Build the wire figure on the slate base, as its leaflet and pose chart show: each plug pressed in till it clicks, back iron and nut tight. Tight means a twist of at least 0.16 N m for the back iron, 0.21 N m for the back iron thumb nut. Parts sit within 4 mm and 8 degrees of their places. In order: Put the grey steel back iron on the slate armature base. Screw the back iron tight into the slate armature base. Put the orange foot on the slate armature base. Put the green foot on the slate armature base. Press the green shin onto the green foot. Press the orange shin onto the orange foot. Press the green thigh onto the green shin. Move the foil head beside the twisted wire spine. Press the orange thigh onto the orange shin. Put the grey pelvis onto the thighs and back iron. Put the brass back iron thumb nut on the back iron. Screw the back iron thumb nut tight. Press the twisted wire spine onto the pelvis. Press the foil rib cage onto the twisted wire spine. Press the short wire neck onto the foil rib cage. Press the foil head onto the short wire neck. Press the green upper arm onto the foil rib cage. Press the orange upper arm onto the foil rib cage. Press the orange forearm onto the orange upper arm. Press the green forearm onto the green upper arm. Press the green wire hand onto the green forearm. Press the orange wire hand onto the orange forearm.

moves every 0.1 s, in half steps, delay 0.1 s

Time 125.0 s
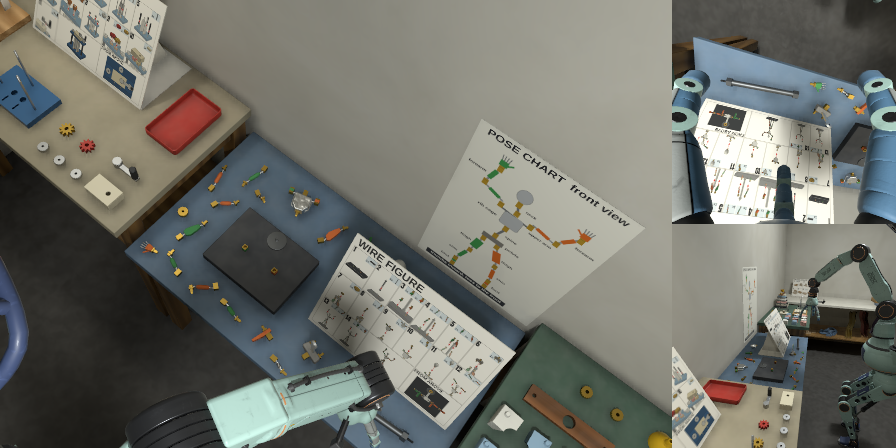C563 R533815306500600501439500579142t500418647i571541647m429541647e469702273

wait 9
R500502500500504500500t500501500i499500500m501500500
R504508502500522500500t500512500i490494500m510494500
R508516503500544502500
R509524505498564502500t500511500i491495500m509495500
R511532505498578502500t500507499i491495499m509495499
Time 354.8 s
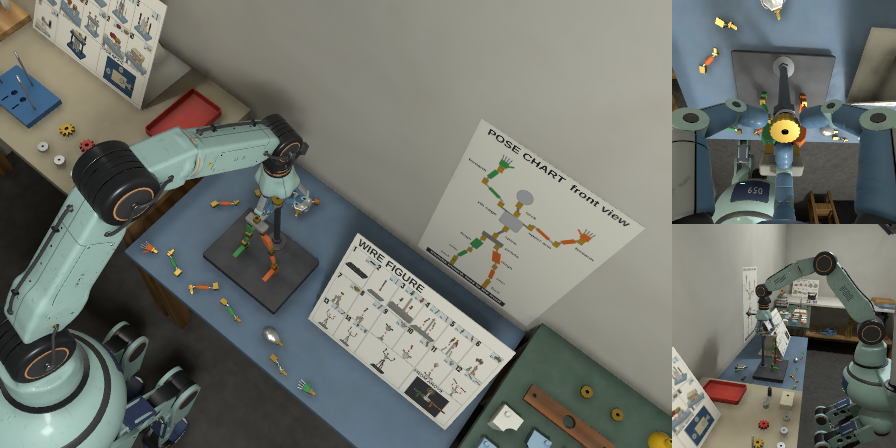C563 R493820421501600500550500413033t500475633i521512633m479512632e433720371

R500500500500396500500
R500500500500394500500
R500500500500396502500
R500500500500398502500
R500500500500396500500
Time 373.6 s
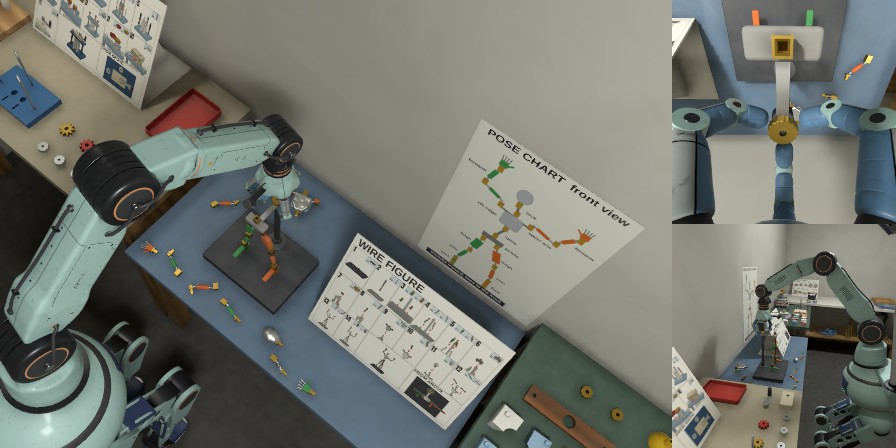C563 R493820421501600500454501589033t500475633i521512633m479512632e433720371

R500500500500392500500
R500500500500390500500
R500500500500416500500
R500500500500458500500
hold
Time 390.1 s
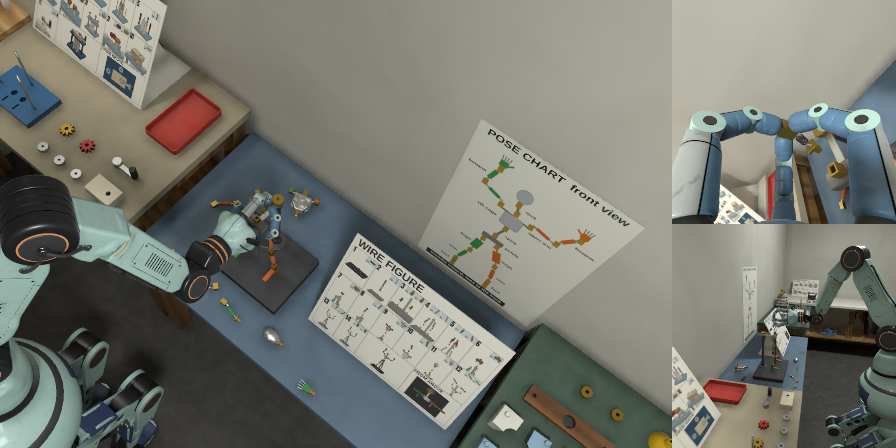C563 R490797408561514578491599489010t500489632i513506632m488507632e409713351

R480510496504502496500
R479514494504502496500
R483514494502502496500
R490512499
R496508502i484497488
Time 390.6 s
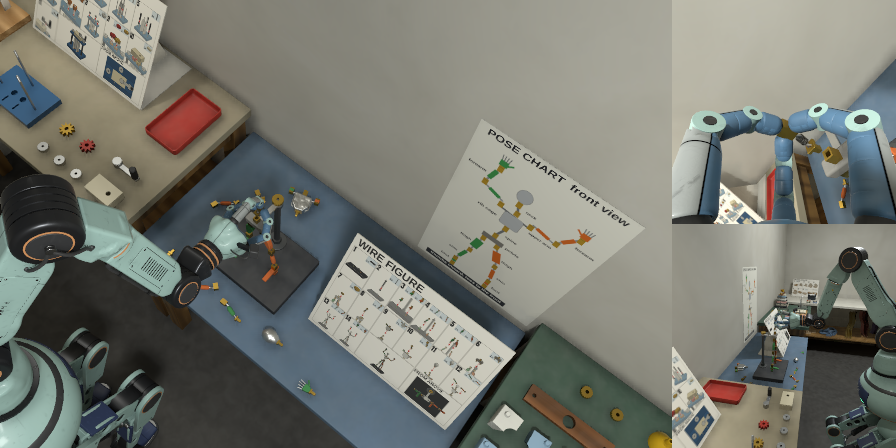C563 R486800407563510577494599491010t500489632i513506632m488507632e411715352

R500504500
hold
hold
hold
R500502500500502498500
R500506500t500501500i484498488
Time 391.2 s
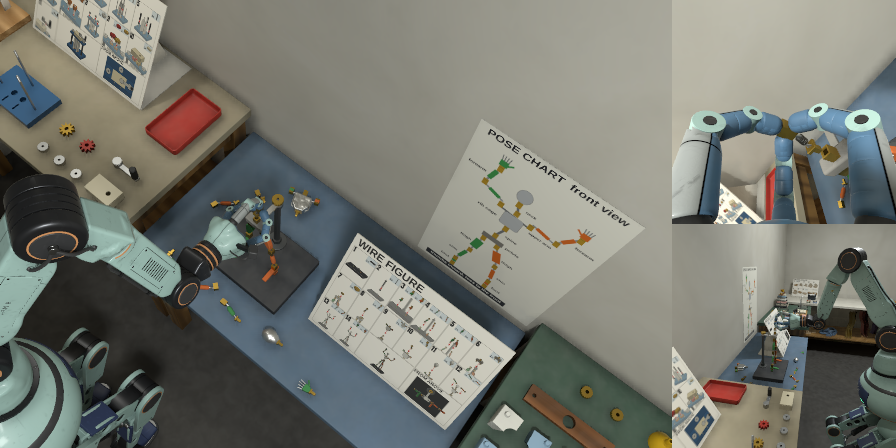C563 R486801407563510577494599491010t500489632i513506632m488507632e412715352

R498512500502502498500
R500514500
R500514500
R500512500m515497490
R500514500
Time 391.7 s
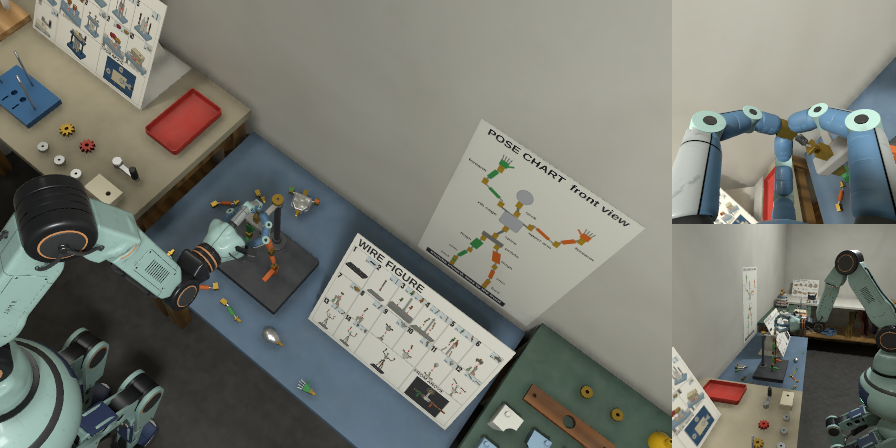C563 R486804407564509577495600492010t500489632i513506632m488507632e414717354

R500512500
Rt500502499
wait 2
R500500500i484499489
R500498500
hold
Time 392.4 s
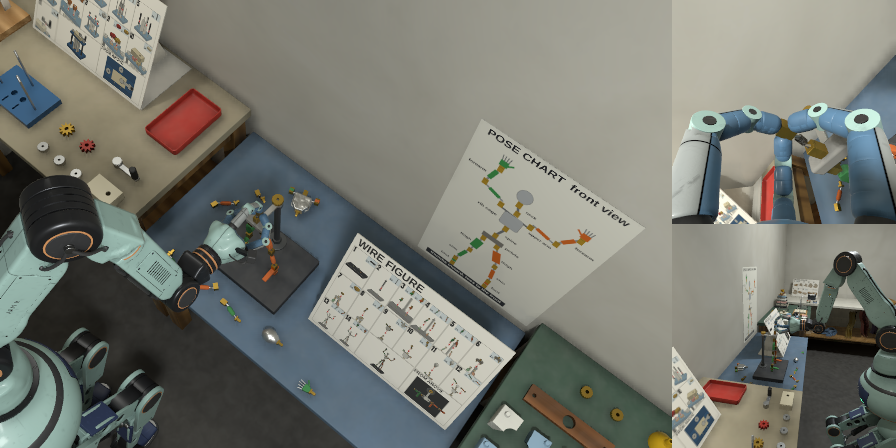C563 R486805407564509577496600492010t500488632i513506632m488506632e415718354

R500498500
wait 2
Rt500501499i492498495m508498495
Rt500499500i500499500m500499500
Rt500497500i502501500m498501500
Rt500497500
Ri502501500
Rm499501500
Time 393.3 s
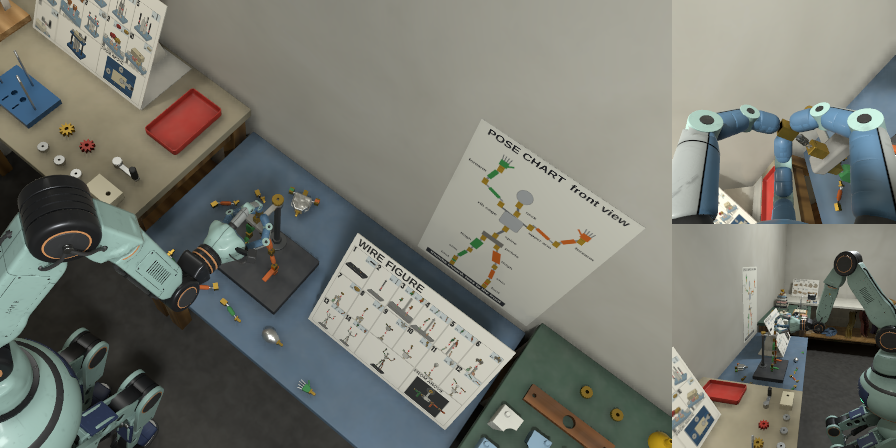C563 R486805407564509577495600492016t500486632i515507632m486508632e415718354

Rt500498500i500501500m500500501
hold
R494500495m500500501
R486498484
R486498482m500501500
R493500491
hold
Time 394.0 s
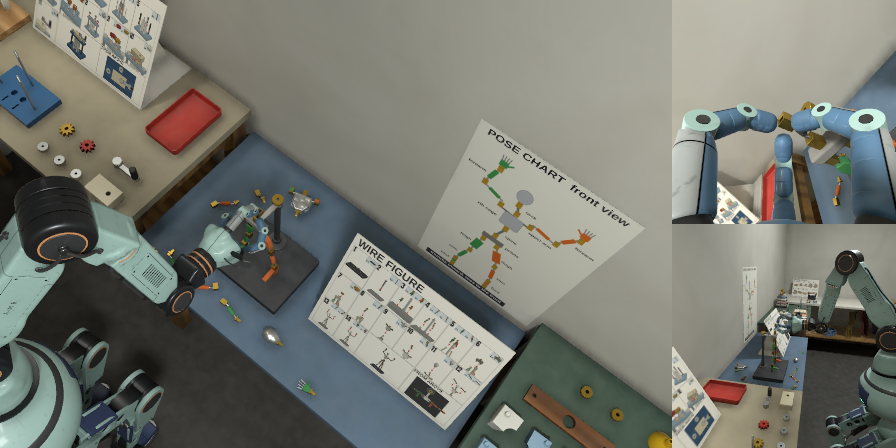C563 R483804404564509577496600492017t500484632i515508632m486508633e414717353

hold
R500500500i500500501
R496500498t500493501i505503501m495503500
R483496486502498504500t500483502i515509504m484509503
R468492476505496509500t500481506i518511507m481511507
R455484491516488522500t500485506m485508507
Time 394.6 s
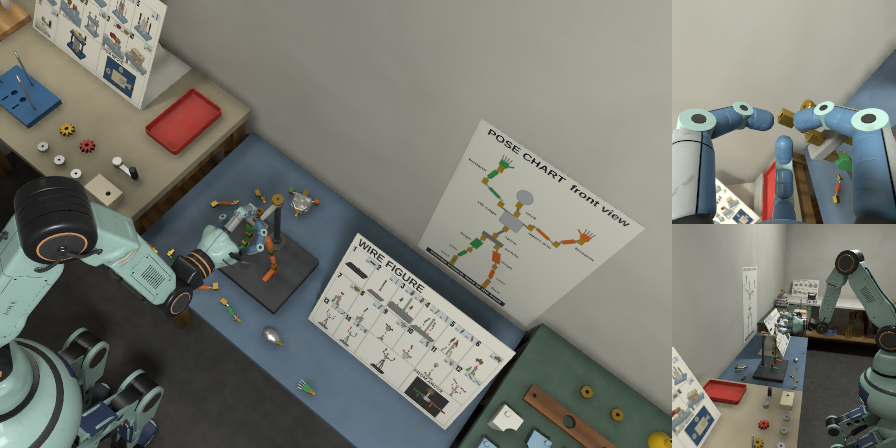C563 R481804403563509577493600493036t500474634i522512635m478513634e413716351

R450478518524478537500i508505504
R451476545527470549500
R455478561522466555500t500498502
R463480576510462551500t500499500
R470486589497456544500t500500499
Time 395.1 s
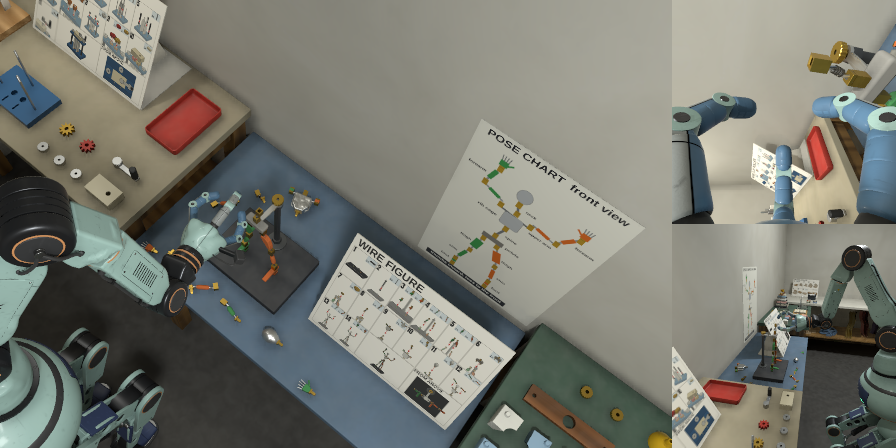C563 R469799410542512590460591507060t500463640i533519640m467519640e408712350

R471490599482450532500t500501499
R471492599472446517500t500499501
R473496598470442501500
R476502590471442491500t500499501
R479504578472448483500
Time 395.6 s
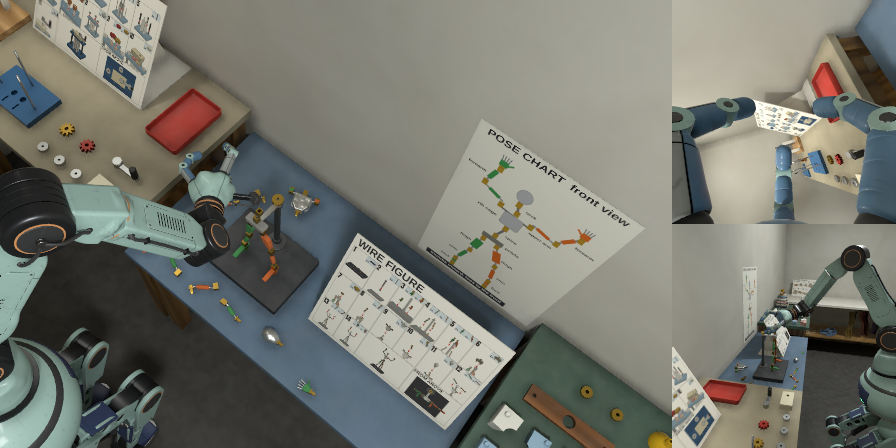C563 R459797436494533594444577470061t500462640i533519640m467519640e408713354

R482504566476456479500
R486502553482466482500
R489502541486474484500
R493500523491486489500
hold
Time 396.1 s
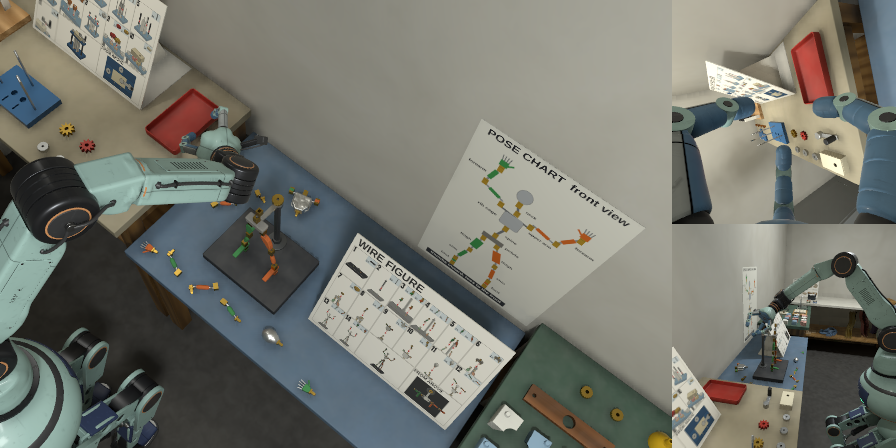C563 R454798452468554578474574438061t500462640i533519640m467519640e412720363

hold
hold
B501499500
B505495498
B512487494
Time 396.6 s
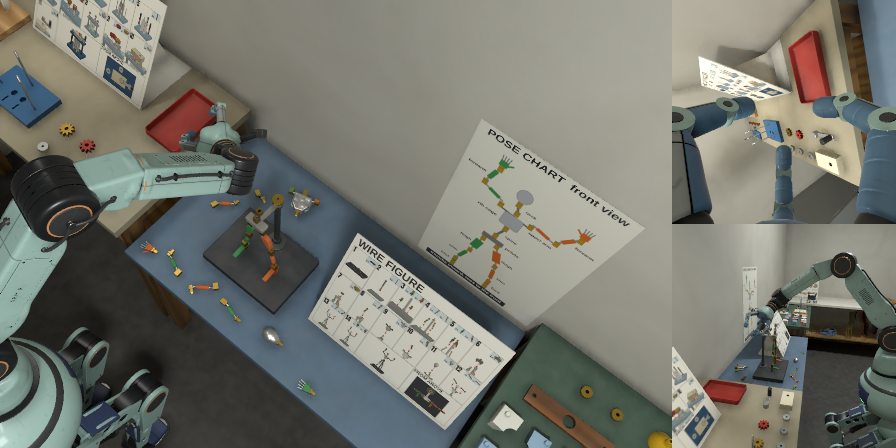C563 R454798453468556576477573436061t500462640i533519640m467519640e411720364

B520479490
B525473487
B528471486
B526473487
B522477489
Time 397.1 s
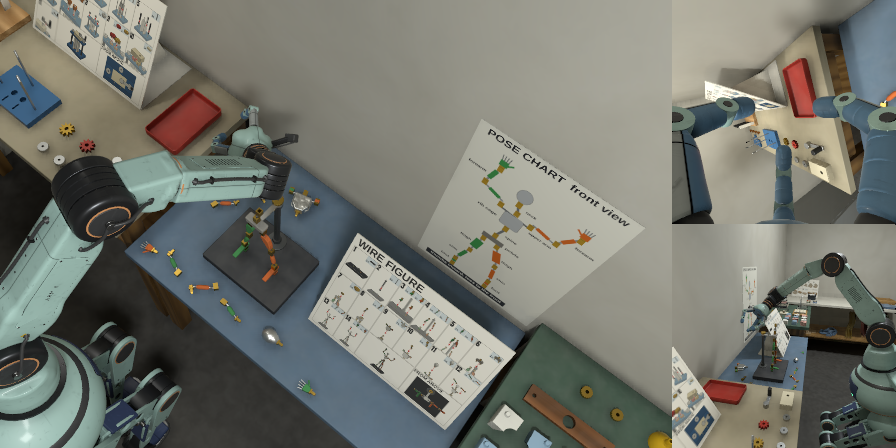C563 R474799452471556577474573437061t500462640i533519640m467519640e428720364

B515484493
R496498500
hold
hold
hold
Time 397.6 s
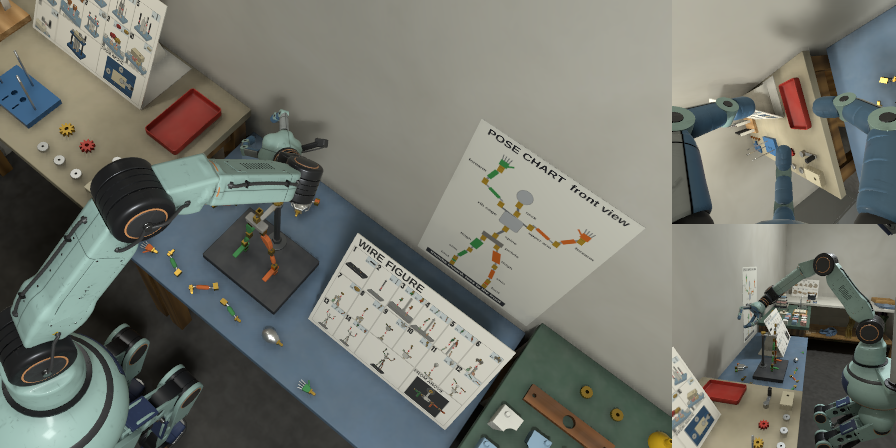C563 R486799451472556578473573438061t500462640i533519640m467519640e439720364

hold
hold
hold
R510528501486500500500
R524560505468498498500
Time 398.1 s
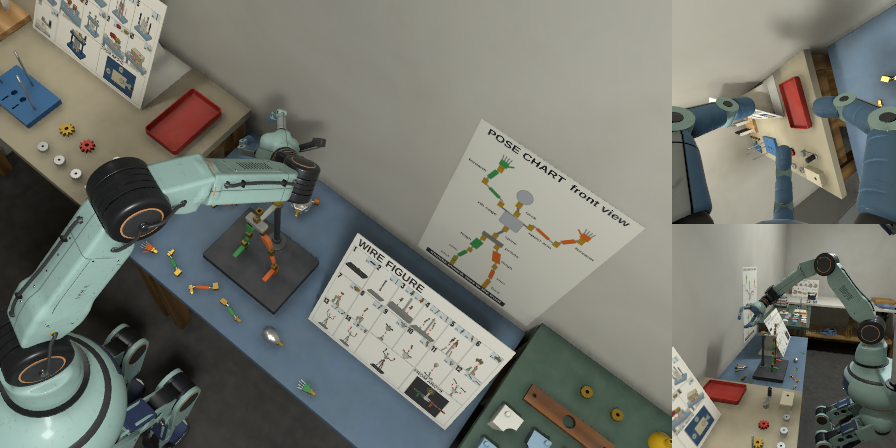C563 R486799451472556578473573438061t500462640i533519640m467519640e438720364

R533586508456498495500
R539598509449502492500
R543610509445506486500
R545614509444508480500
R545618511447510474500
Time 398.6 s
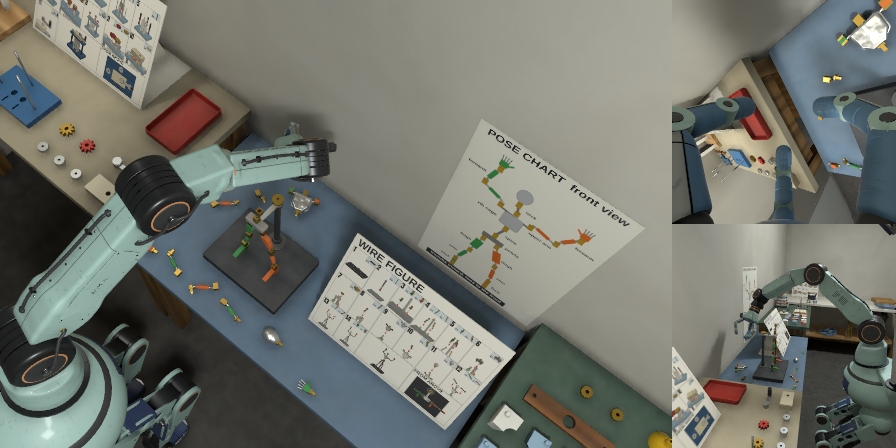C563 R495822452476583550475544414061t500462640i533519640m467519640e446734375

R545616511451512470500
R539604510459514469500
R533592510465512470500
R527574507473510473500
R521558506482508478500
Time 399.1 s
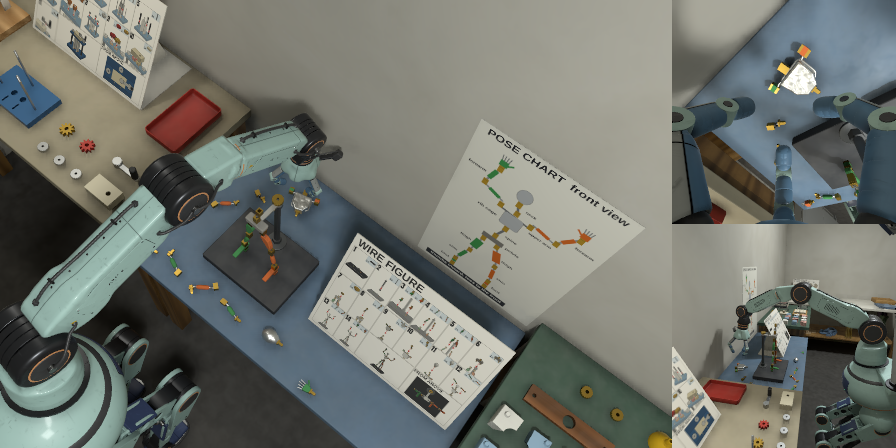C563 R507854454503600509471510405061t500462640i533519640m467519640e449761392

R512532503492504485500
R504510500497500494500
hold
hold
hold
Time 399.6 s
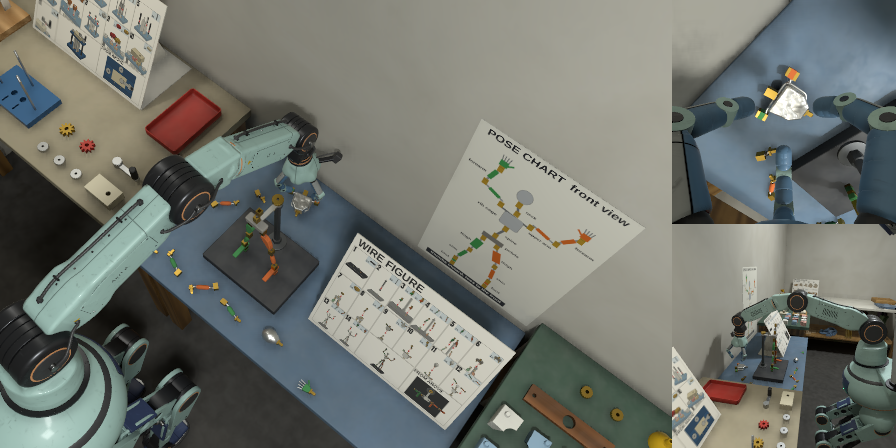C563 R510860454512599503469506405061t500462640i533519640m467519640e448764394

hold
R498500500
hold
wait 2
R500520502
R500542502
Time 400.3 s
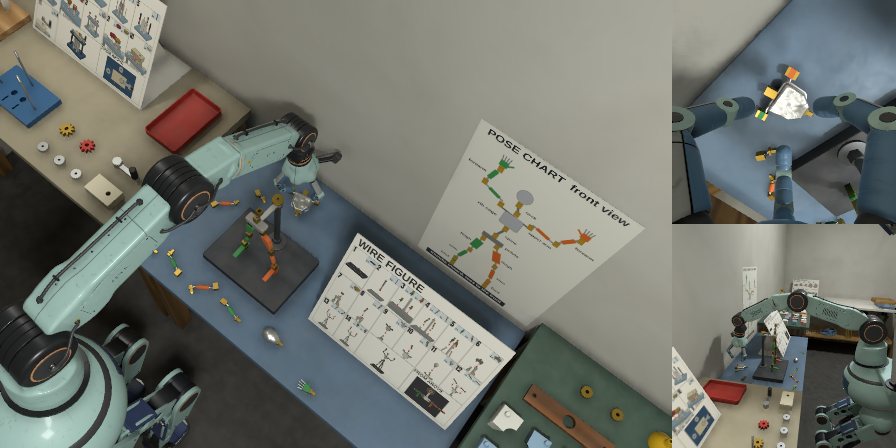C563 R510860454512599503469506405061t500462640i533519640m467519640e448764394

R500552502
R500550502
R500548500
R500542500
R500534500
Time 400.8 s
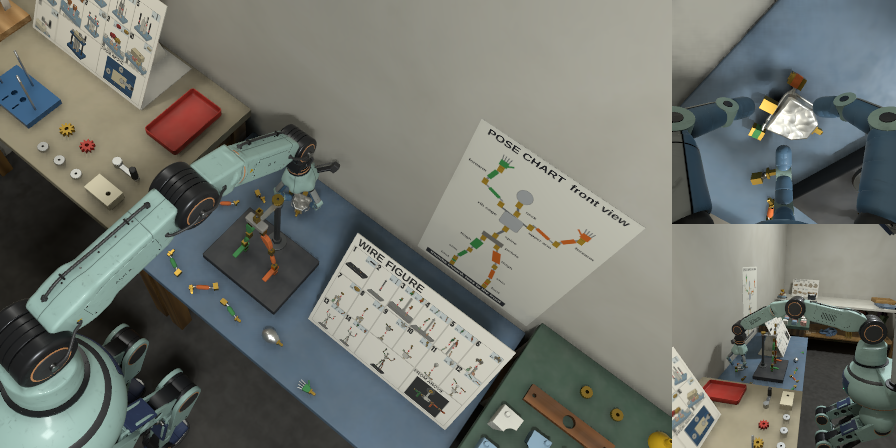C563 R510873454512599502469506405061t500462640i533519640m467519640e449773395

R502522500
R502512500
R500504500
hold
hold
Rt500502498i496497494m504498494
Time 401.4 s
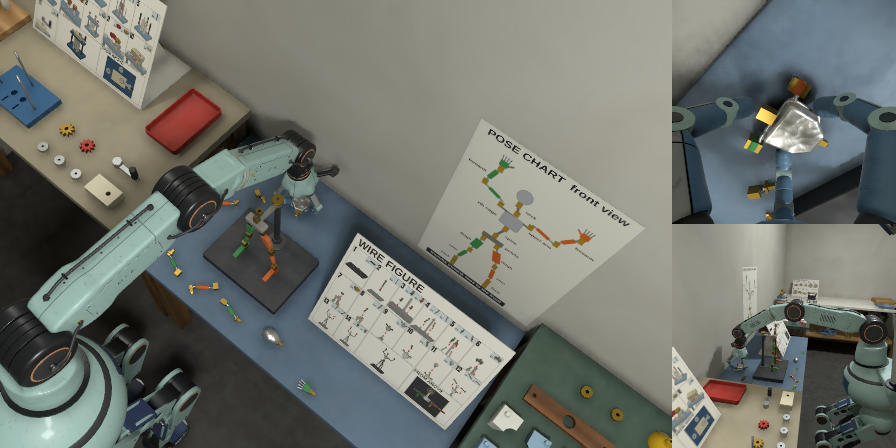C563 R510877455512599503469506405061t500462640i533519640m467519640e450777396

Rt500505494
Rt500505494i496498494m504498494
Ri500501500m500501500
Rm500501501
Rt500501499
Rt500502499
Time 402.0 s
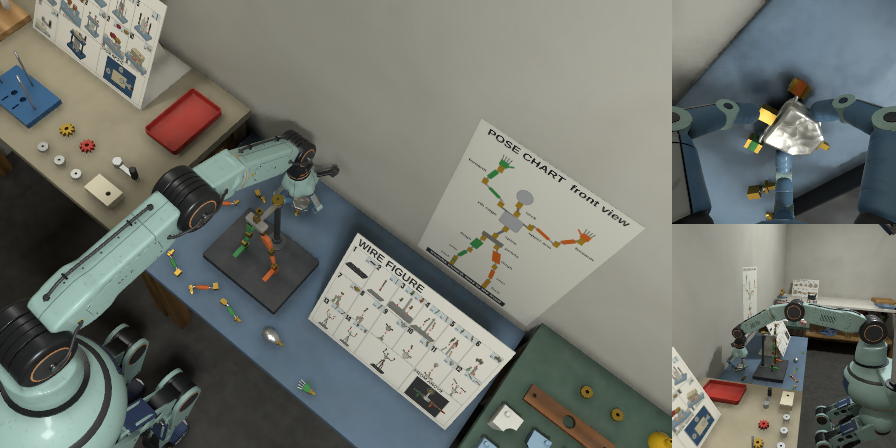C563 R510877455512599503469506405054t500467634i531518635m469518636e450777396

Rt500503499
Rt500503499
hold
hold
Rt500498502i497498499m503498499
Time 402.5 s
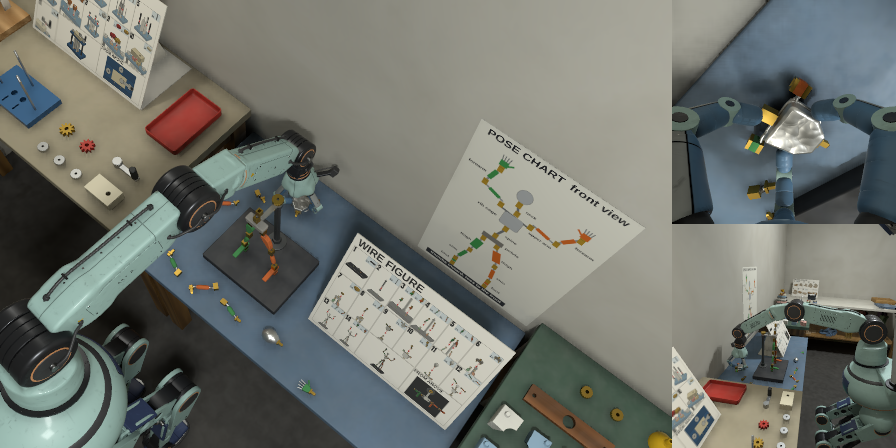C563 R510877455512599503469506405052t500470633i531518636m469518636e450777396

Rt500502501i491494497m509495497
Rt500506498i486491494m514492494
Rt500508496i485492493m515492493
Rt500509496
Ri487494495
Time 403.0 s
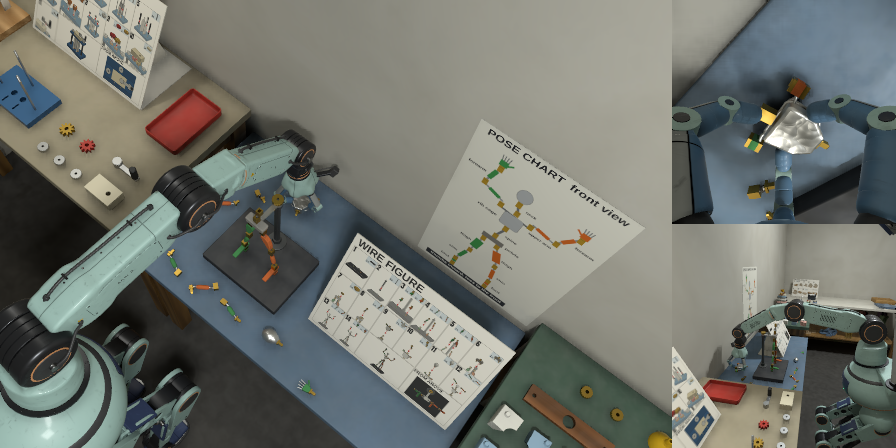C563 R510877455512599503469506405048t500469634i528515634m471516635e450777396

hold
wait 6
Ri488494496m513492494
hold
hold
R500500500
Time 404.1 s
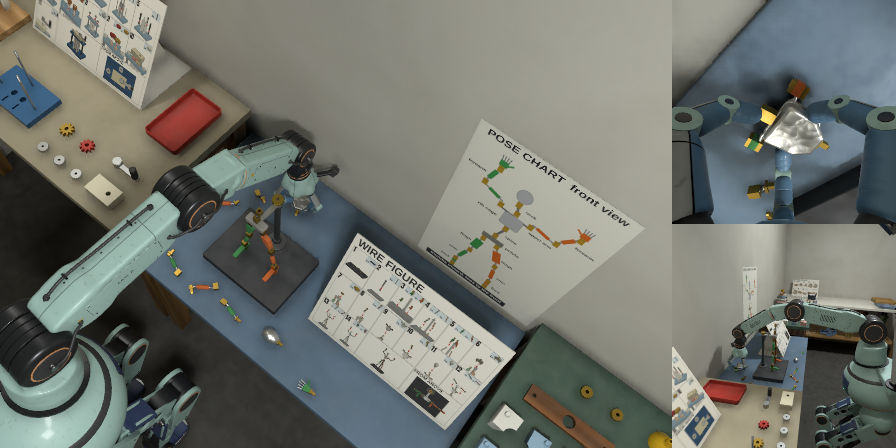C563 R510877455512599503469506405048t500469635i528515635m471515635e450776396

R500496500
R500488500
R500478500
R500470500
R500466500
R500478500
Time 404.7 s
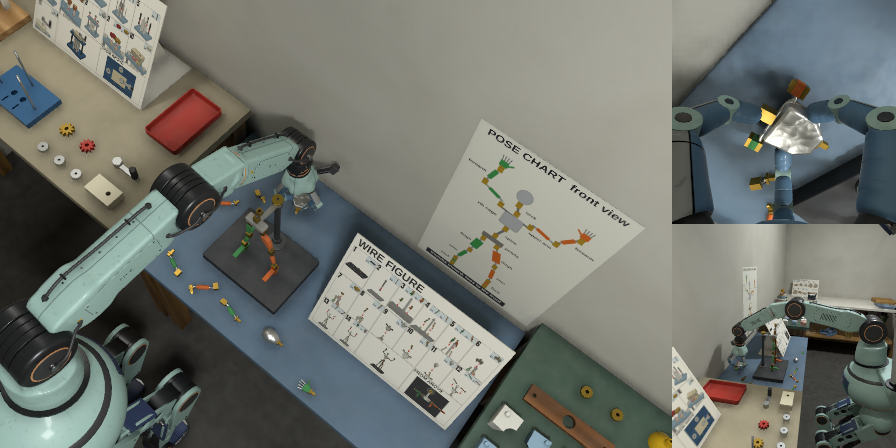C563 R510872455512599503469506405048t500469635i528515635m471515635e449772395

hold
Rt500510495i489494496m513492494
hold
R500496500
R501478494504502504500
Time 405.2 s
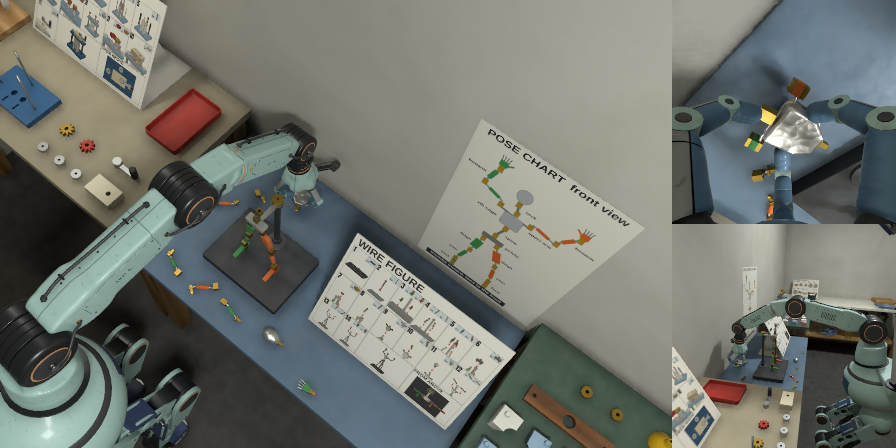C563 R510870455512599503469506405048t500469635i528515635m471515635e449771395

R504454486509504509500
R509422473520508520500
R512398463531512530500
R515382457544516535500
R515374455552518534500
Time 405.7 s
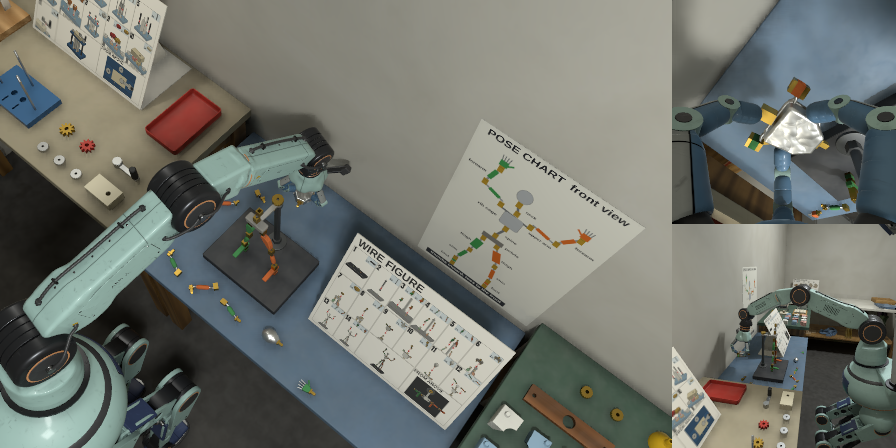C563 R511852449497598520460517410047t500469635i528515635m471514635e452758387

R518372452561518531500
R520376448568516526500
R521386436573514512500
R521396424575512498500
R518402411571516480500
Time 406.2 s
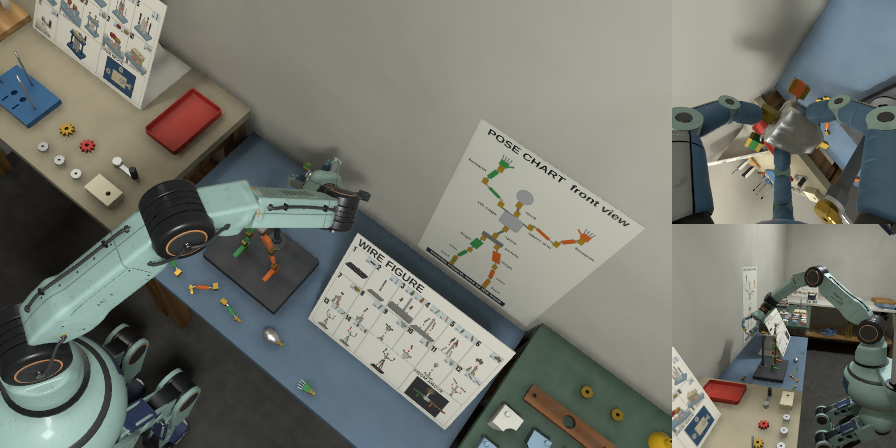C563 R516816433488562578443560444047t500469634i528515635m472514635e454732360

R517410407564522467500
R513416405555530456500
R513416401548540447500
R511418401538550446500
R509422400528556447500t500510495i489493496m513494495
